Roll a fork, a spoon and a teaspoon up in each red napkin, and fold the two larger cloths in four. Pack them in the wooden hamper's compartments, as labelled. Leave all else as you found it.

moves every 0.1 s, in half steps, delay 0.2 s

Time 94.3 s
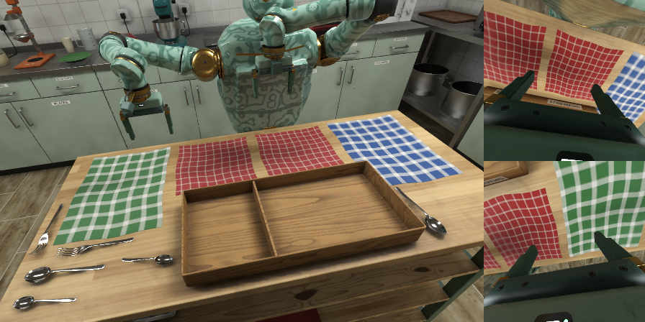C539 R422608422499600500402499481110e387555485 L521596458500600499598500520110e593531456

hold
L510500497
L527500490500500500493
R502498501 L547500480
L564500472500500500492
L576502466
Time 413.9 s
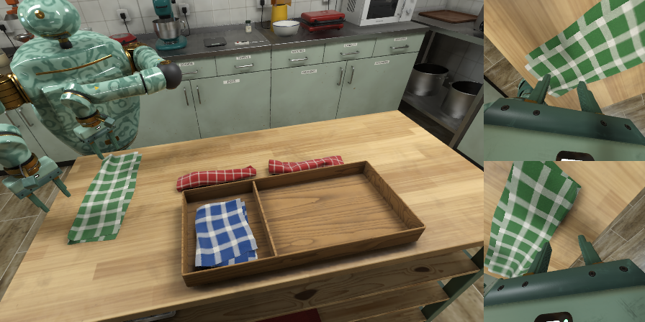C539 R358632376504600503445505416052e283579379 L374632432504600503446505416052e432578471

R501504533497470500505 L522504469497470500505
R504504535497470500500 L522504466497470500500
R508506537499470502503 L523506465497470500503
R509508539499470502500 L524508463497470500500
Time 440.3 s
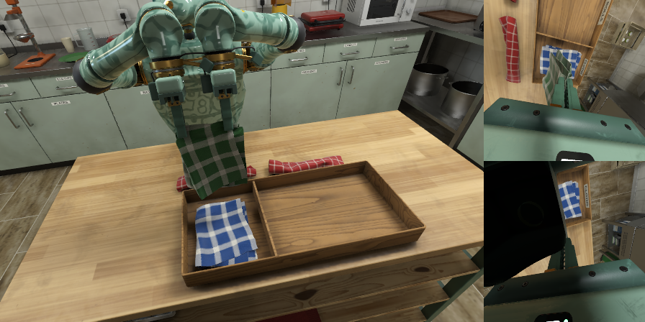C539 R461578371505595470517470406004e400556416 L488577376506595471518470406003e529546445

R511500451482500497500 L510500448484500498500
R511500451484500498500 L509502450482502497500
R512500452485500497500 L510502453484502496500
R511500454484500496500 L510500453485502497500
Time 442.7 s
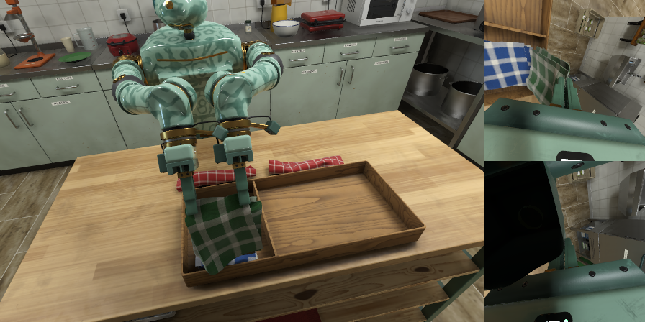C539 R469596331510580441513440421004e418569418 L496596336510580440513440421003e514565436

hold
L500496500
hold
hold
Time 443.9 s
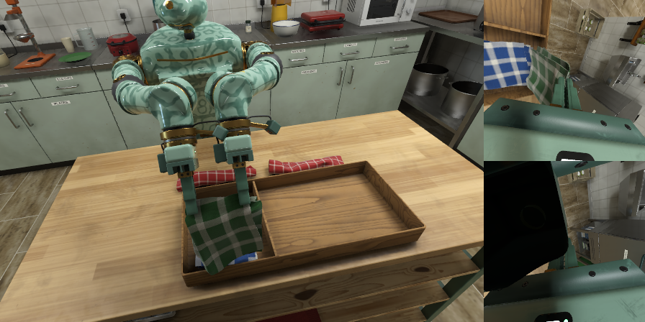C539 R469596331510580441513440421004e418569418 L496595336510580440513440421003e514565436

R500508493497500500500 L502510494
R502516494 L502516494
R500524500500500500500 L501522498499498502500
R499524512503500500500 L499526509502498501500e520504502
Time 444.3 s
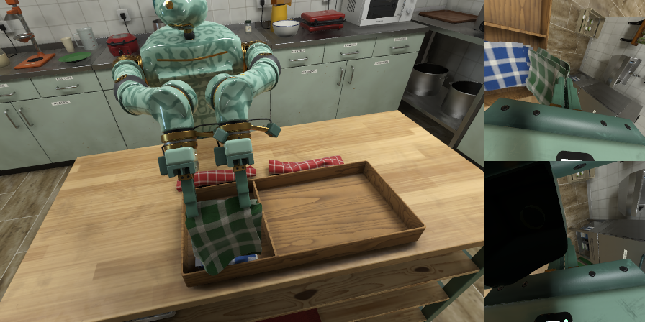C539 R469598330510579440514439422004e419569419 L496597335510580441513440421003e513566436

R495522521506500502500 L498526520504500501500
R493522530508500503500 L495520531507500500500
R494520535507500500500 L494520535509500501500
R493518534507500500500 L494520535508500503500
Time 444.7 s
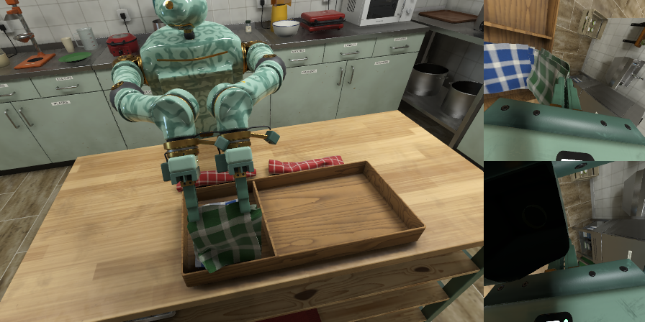C539 R469603333509581442514442420004e416573417 L496603337510581442514441420003e516567436

R492520531 L494520533506500502500
R495520531504500501500 L495520531504500501500
R495522531504500501500 L495520531504500501500
R493522530504500501500 L495520531504500501500
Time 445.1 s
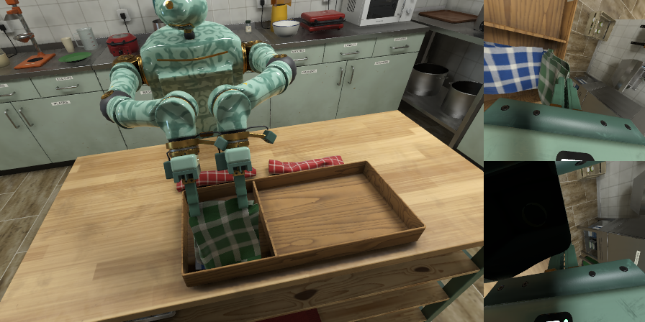C539 R468608340509583446514445418004e408578414 L494607344509584446515445418003e524568437

R495522528504500501500 L493522530
R495522528e478508496 L495522528503500500500
R495524528503500500500 L497524528
R495522528504498501500 L495524528503500500500
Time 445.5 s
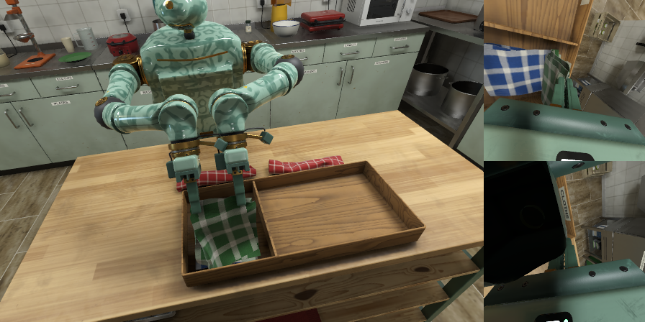C539 R466613346509585448514447416004e403582413 L493612351509585448515447416003e530569438

R495524528 L495524528504500501500
R496524526502500501500 L496524526
R494524525 L496524526
R496524526504500501500 L496524526502500501500
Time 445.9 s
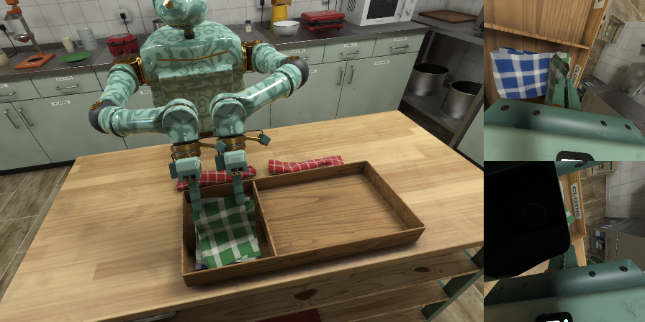C539 R465619352509586449515449416004e398585413 L492618356509586450515449415003e534570439

R496524526 L495524528504500501500
R494526525504500501500 L496526526506500502500
R494526525506500502500 L496526526506500502500
R494526525506500502500 L494526525506500499500
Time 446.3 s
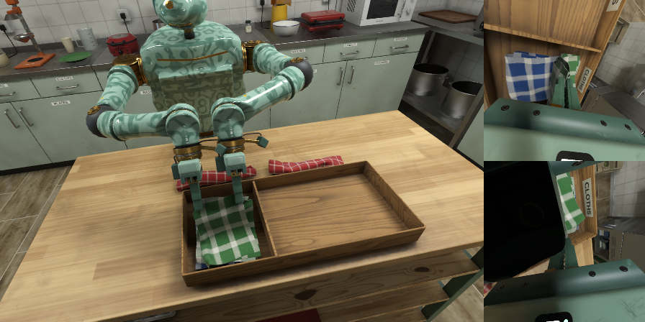C539 R464624357508587451515451414004e395588413 L491624362509587452515451414003e537572440

R496526526504500501500 L494526525506500499500
R495526524504500501500 L494526525506500502500
R495526524506500502500 L497526525506500502500
R497528525507500500500 L498528523506500502500
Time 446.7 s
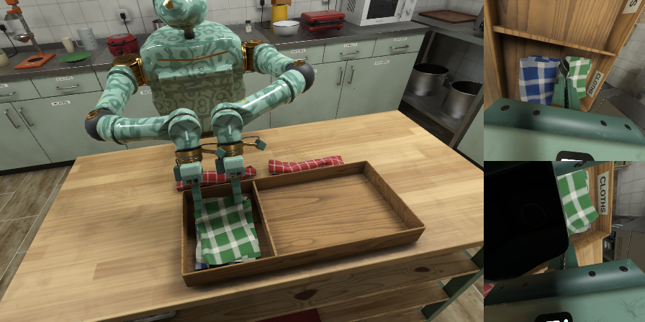C539 R463630363508589455516454413004e392591413 L490630367508589455516454412003e539574441

R495528524507500500500 L495528524507500500500
R495528521506500502500 L495528524507500500500
R495528521506500502500 L495528524507500500500
R496528522507500500500 L498528520506500502500
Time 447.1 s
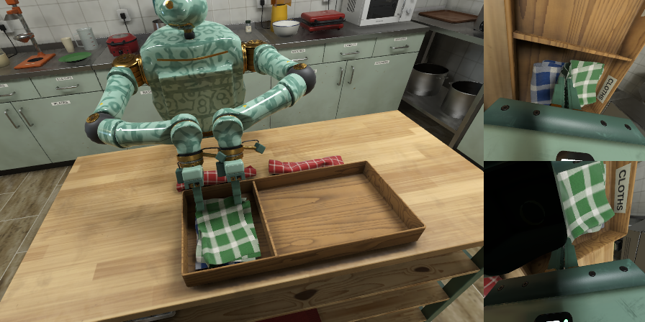C539 R462637368507591459516458410004e390594414 L489636372507591459516459410003e540577441

R497524518507500500500 L497524518506500502500
R498518513506500502500 L497518515506500502500e500500500
R497512510 L497512510504500501500
R500506507 L498504506
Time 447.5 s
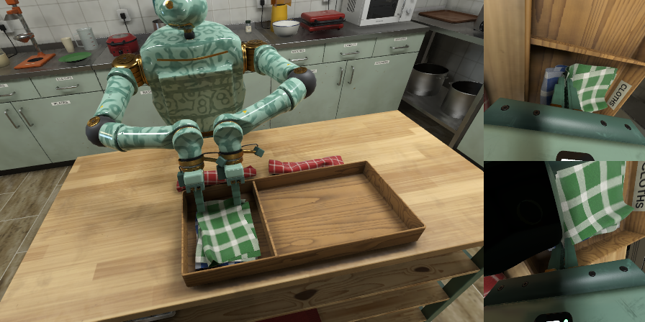C539 R461643372506593464516463409004e389597414 L488642376506593464517463409003e541580441

hold
hold
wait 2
R500498500500500500507 L500500500500502500510
R500498500501502498518 L502500501500502500519
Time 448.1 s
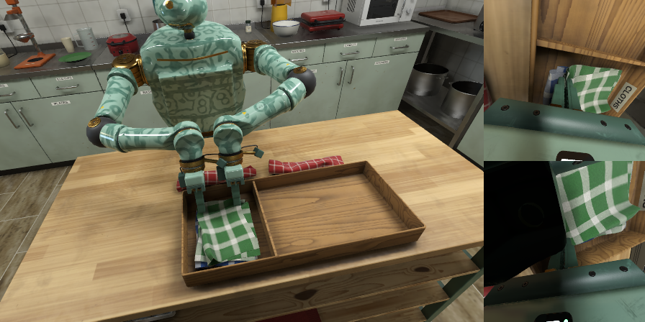C539 R461644373506593464516464408004e389598415 L488644377506593465517464408003e541579441

L502498501
R498498499
hold
hold
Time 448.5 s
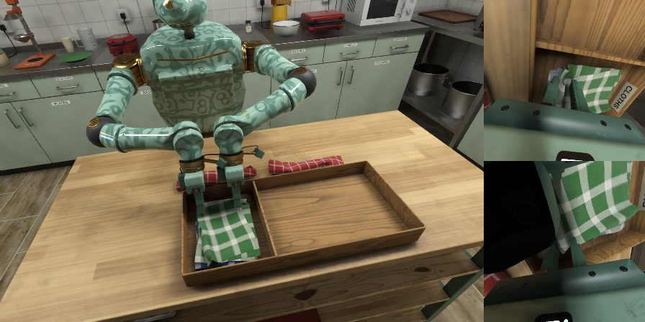C539 R461644372506593465515464408022e389598415 L488644377506593465516464408022e541580441

hold
R501492506504500501500 L498494503503500500500
R500488510508500503503 L497488508507500500500
R498484516512498504500 L498482513512500501500
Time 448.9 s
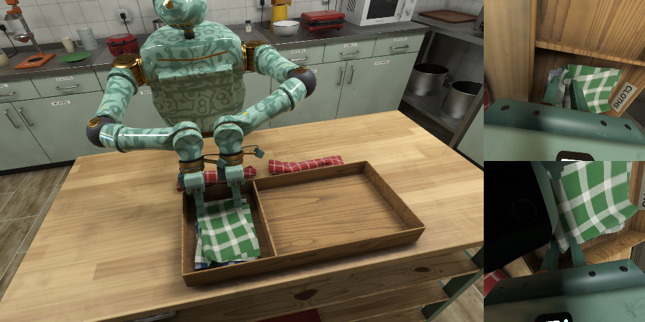C539 R461644372506594465515465408022e389598415 L488644377506594465516465408022e541579441

R495482521515498503500 L496480519516500502503
R494476523516500502500 L495478524518500503500
R495474524516500502500 L495476524516500502500
R498472520515500503500 L498470520513500502500
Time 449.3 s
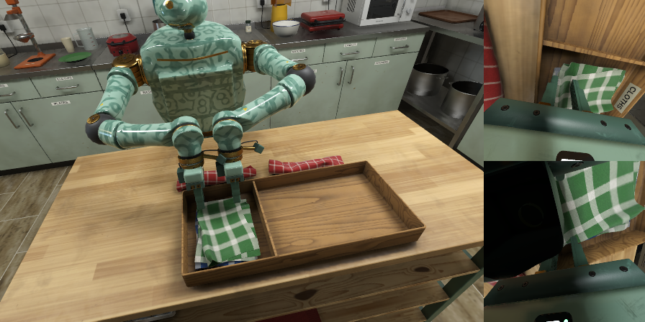C539 R461640376504597474517474405025e390595414 L488640380505597475516474405025e540577441

R497470518512500504506 L496468516512500501506
R497470515509500501500 L498470513509500501500
R497470515509500501515 L498472516509500501509
R496472519509500501500 L498472520509500501500
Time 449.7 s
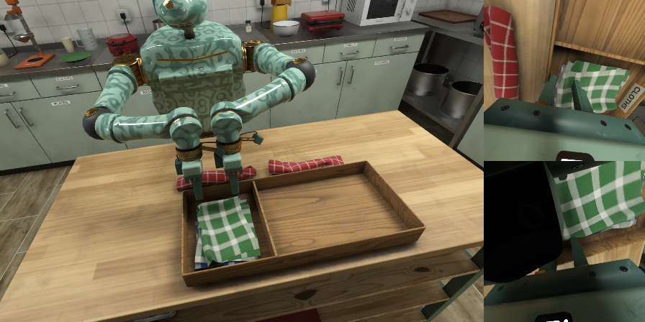C539 R460634380503599484517484403031e391590413 L487634384503599484516484403031e539573441

R496474522506500502509 L496474522507500500509
R494476525506500502500 L495476524507500500500
R495478528507500500507 L496478526506500502507
R495480528506500502500 L495482528506500502500
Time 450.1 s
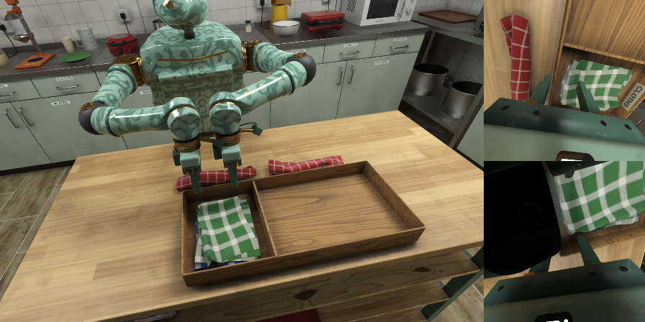C539 R459628384501599489517489402049e391585413 L486628388502599490517489402049e539569441

R496484526504500501504 L495484528504500501504
R496488522504500501500 L496488522504500501500
R497492518 L498492516
R499496509 L499496509
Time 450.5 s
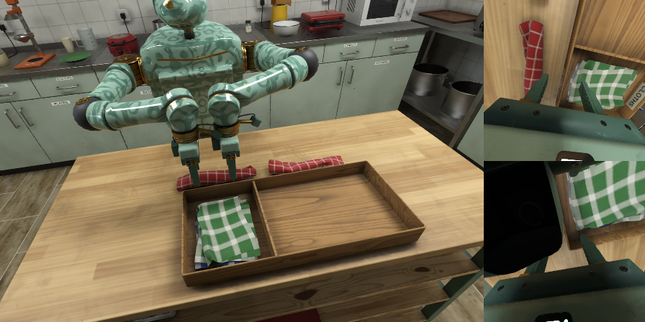C539 R458625390501600494517493402060e389581412 L485624394501600493517493402060e541566443

hold
R499498502
hold
hold
hold
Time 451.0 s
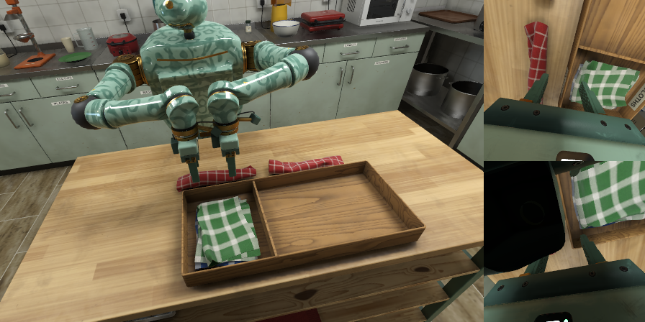C539 R458624391501600494517494402060e388580412 L485624395501600494517494402060e541565443

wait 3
R497500510502500501503 L499502512503500500503
R496504522503500500508 L498502523503500500507
R495508531504500501500 L498506533503500500500
R493512537504502501506 L497510542504502501506
R494518540504502501500 L497516545506502502500
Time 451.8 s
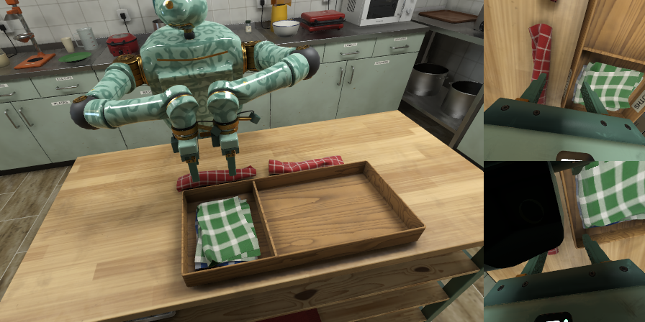C539 R457625394501600496517496402068e387580412 L484624399501600496517496402067e542565443

R492522539507500500503 L500520544506500502504
R493528534 L499526539504500501500
R495532528 L500532534
R496534522 L500536527
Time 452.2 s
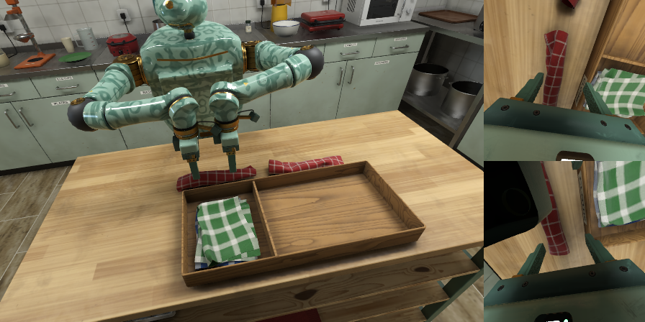C539 R456629402500600500516500401077e385581413 L484629408500600499516499401077e546566445

R498534516500502500503 L502536521
R497530510e499528502 L501530516
R498522506 L500522510502500501503
R498510503 L499510504
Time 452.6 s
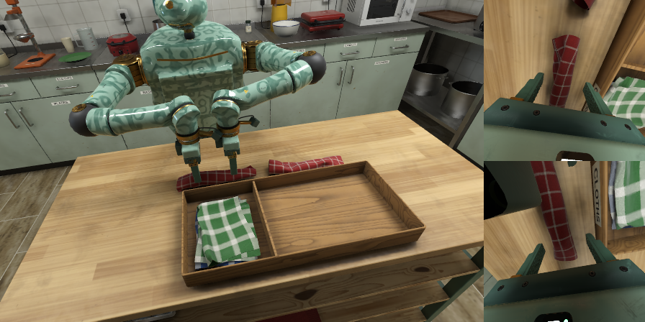C539 R455637407500600500516500401080e383586413 L484637413500600500516500401077e548570446

R500502503 L499502502500500500500
hold
hold
hold
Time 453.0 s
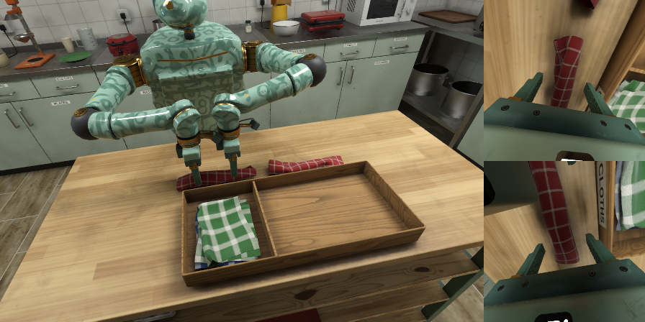C539 R455639407500600500516500401080e383589413 L484639414500600501516501401080e548572445

hold
R499504502 L500506500
R499512502500498500496 L500514500500500500496
R500522500 L500522500
R500528500500500500496 L501526498498500499497
R499530502 L501528498
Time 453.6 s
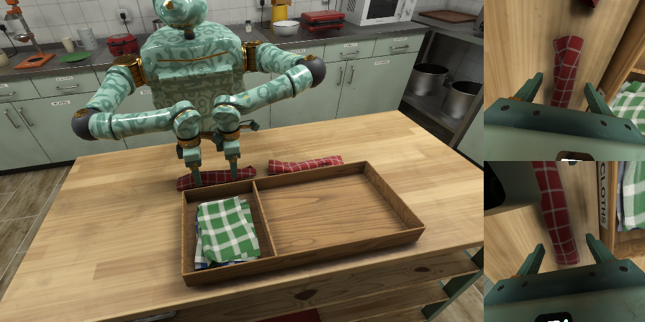C539 R455641407500600500516500401077e383590413 L484641414500600501516501401077e548573445

R499530502 L500528500
R499524502 L500524500
R499516502 L500518500
hold
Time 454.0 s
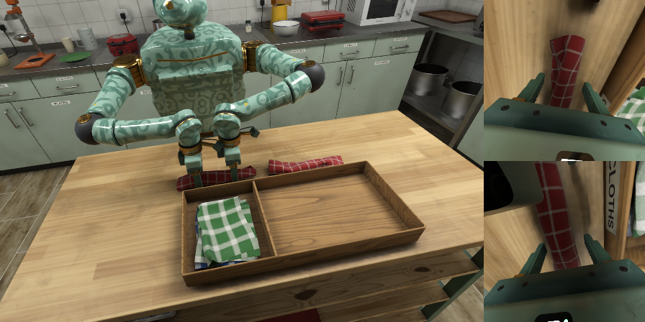C539 R455647407500600500517500401073e383595414 L484647413501600500516500401074e548577445

hold
hold
R500500500500500500497 L500498500500500500497
hold
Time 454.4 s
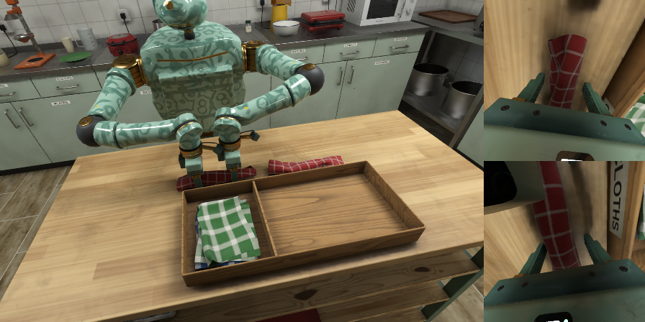C539 R455650407500600500516500401073e383597415 L484649413500600500516500401074e548578445

L500500500500500500497
R500498503500500500497
L500500503500500500497
R499498502500500500497
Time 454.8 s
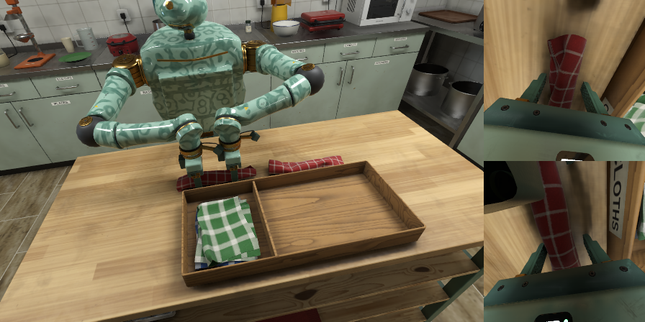C539 R455650407500600500516500401067e383597415 L484649413500600500516500401068e548579445

hold
hold
R502498501500500500497 L500498500500500500497
hold
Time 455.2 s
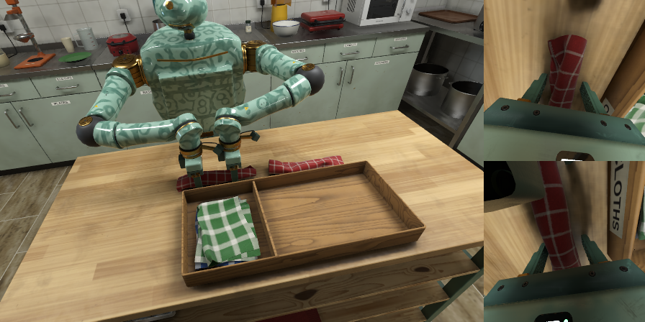C539 R455650407500600501516500401064e382597415 L484649413500600500516500401065e548579445

R500500500499500502497 L499498502499500502497
hold
R499498502500500500500
hold
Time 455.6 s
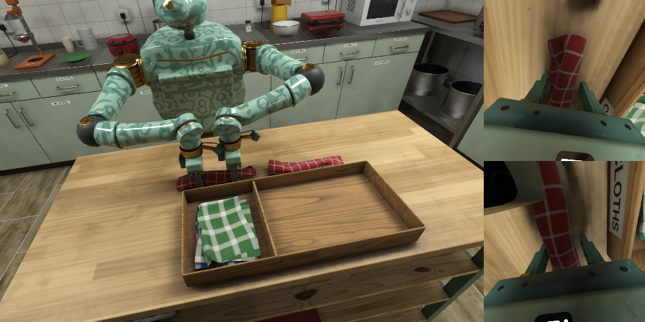C539 R455650407500600500516500401058e383596414 L484649413500600500516500401059e548579445

R500500500500500500497 L500500500501500498497
hold
R500500503500500500497 L500498500500500500497
R500498503
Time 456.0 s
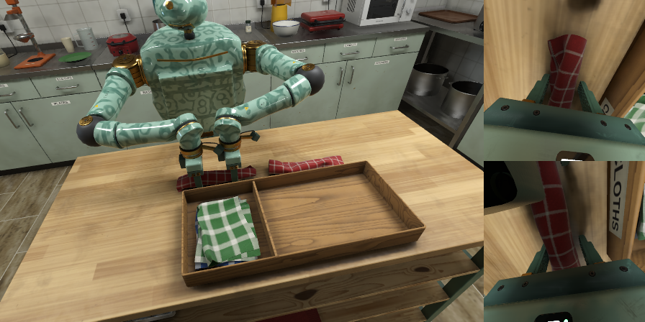C539 R455650407500600500516500401055e383596414 L484649413500600500516500401056e548579445

R499498502500500500496 L500498503500500500497
hold
R500498500500500500497 L499500502500500500497
hold
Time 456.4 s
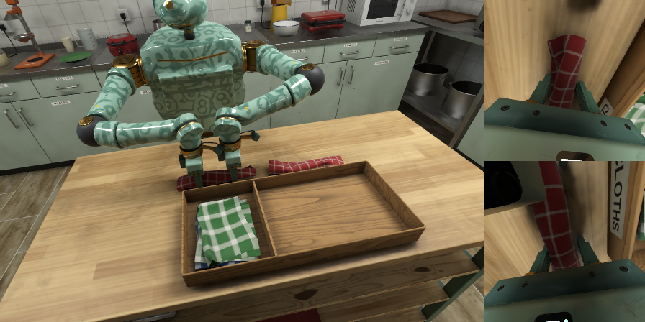C539 R455650407500600500516501401048e383596414 L484649413500600500516500401050e548579445

R500500500500500500497 L500498500500500500497
hold
R499498502500500500497 L499500502498500499497
L499500502
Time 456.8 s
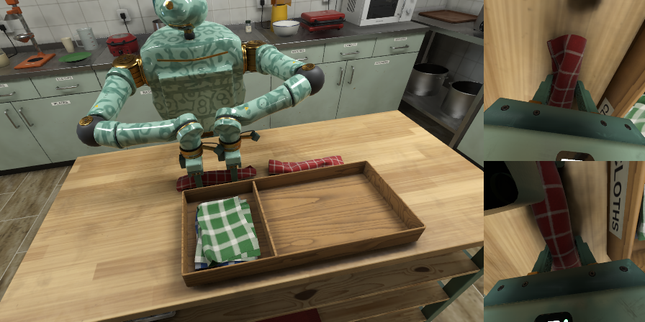C539 R455650407500600501516501401042e383596414 L484649413500600500516500401044e548579445

L500498500500500500497
hold
hold
L500500503
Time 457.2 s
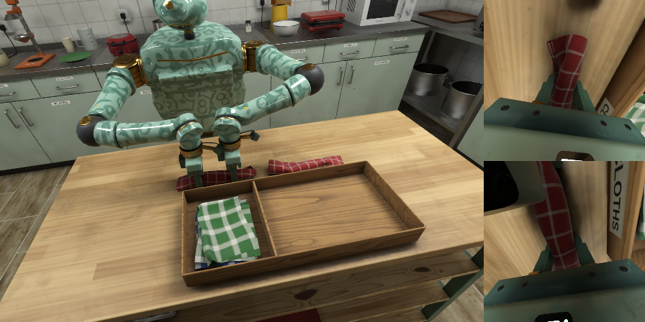C539 R455649407500600501516501401039e383596414 L484649413501600500516500401038e547578445

R502500501500500500497 L500500503500500500497
hold
R499500502500500500497 L500498500500500500497
hold
R500498500500500500497
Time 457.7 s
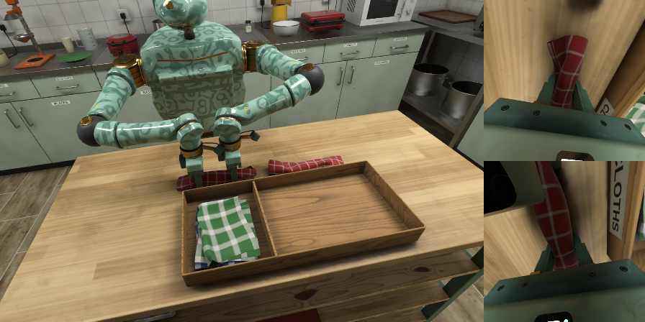C539 R455650407500600501516501401036e383596414 L484649413500600500516500401035e548579445

L499500502
hold
hold
R499500502498500499497 L499498502500500500497
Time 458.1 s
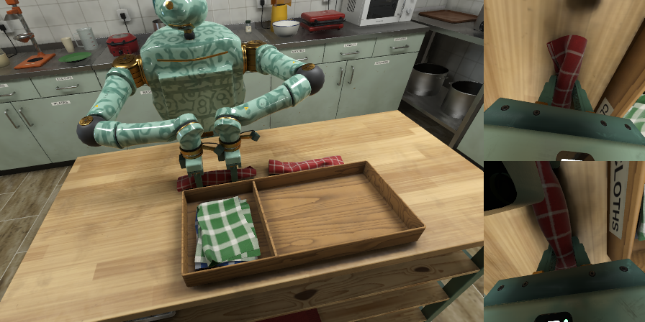C539 R455650407500600501516501401030e383596414 L484649413500600500516500401032e548578445

hold
R499498502500500500497
L502500501499500502497
hold
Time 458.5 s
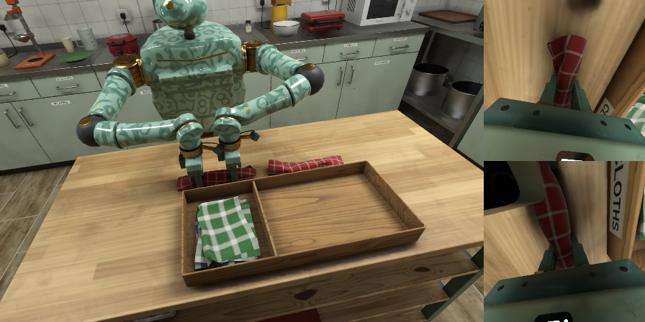C539 R455650407500600500516500401027e383597414 L484649413500600500516500401029e547578445

L500500500500500500497
hold
hold
R502500501500500500497 L500498503500500500497
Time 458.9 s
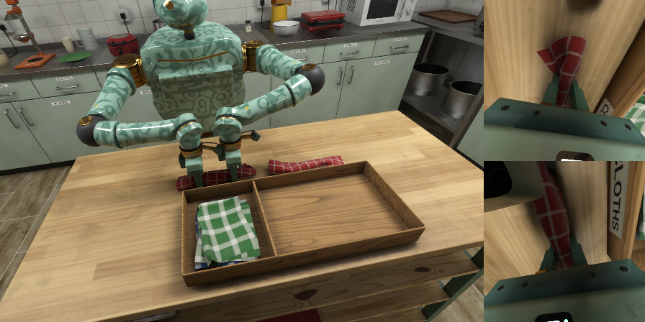C539 R455650407500600500516500401024e383596414 L484649413500600500516500401023e548579445

hold
R499498502500500500497 L500500500500500500497
hold
R500500500500500500497 L499500502500500500497
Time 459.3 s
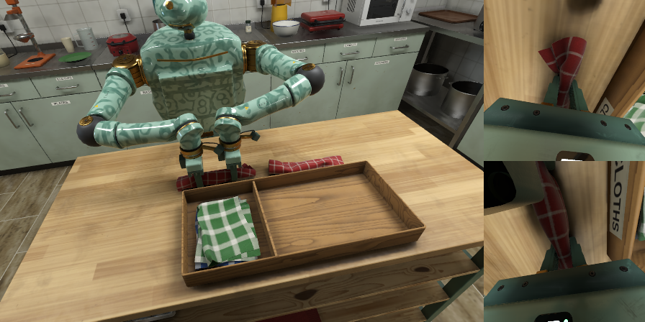C539 R455650407500600500517501401022e383596414 L484649413500600500516500401020e548579445

hold
R500498500500500500497
L500500503500500500497
R500500500498502499497
